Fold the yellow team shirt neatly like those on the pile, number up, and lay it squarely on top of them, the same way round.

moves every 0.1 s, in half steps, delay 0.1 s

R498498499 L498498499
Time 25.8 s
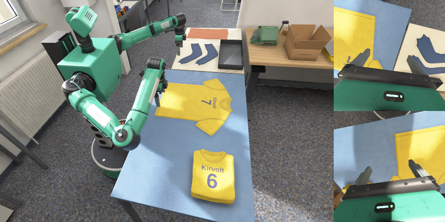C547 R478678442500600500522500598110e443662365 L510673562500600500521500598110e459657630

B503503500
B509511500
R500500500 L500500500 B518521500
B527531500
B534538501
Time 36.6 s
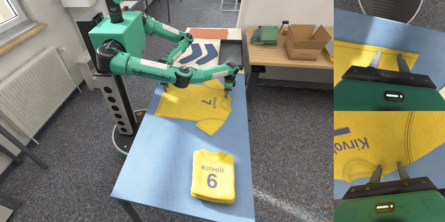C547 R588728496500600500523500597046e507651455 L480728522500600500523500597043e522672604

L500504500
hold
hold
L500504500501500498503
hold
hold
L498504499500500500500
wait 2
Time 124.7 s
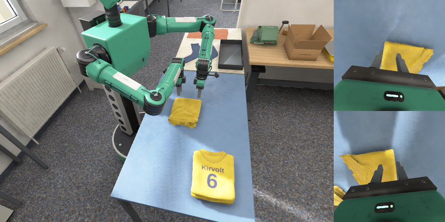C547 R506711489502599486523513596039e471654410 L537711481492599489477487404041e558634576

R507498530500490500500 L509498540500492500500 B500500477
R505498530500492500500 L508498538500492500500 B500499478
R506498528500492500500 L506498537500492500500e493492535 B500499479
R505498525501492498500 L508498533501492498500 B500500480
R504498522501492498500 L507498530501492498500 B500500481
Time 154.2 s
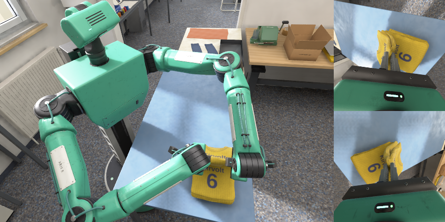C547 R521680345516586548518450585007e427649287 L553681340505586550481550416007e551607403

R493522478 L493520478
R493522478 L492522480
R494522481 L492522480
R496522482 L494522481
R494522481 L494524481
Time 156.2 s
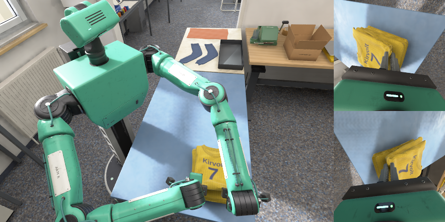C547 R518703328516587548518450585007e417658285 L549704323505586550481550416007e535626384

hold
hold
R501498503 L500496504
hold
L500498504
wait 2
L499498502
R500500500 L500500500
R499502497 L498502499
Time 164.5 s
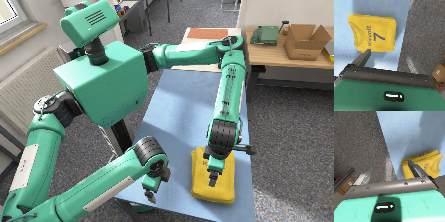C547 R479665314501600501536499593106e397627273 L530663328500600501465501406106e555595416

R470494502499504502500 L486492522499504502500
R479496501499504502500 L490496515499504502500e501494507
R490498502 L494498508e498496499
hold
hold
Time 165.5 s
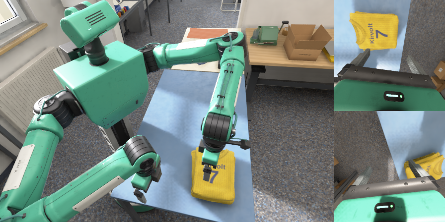C547 R474664314500600500538500592110e393626272 L527662331500600500463500407110e556594419

hold
hold
hold
hold
hold
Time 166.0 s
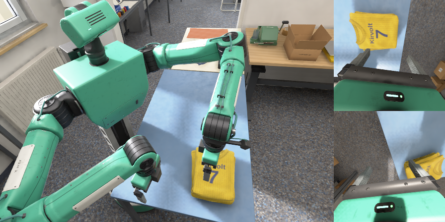C547 R474664314500600500538500592110e393626272 L527662331500600500463500407110e556594419

done
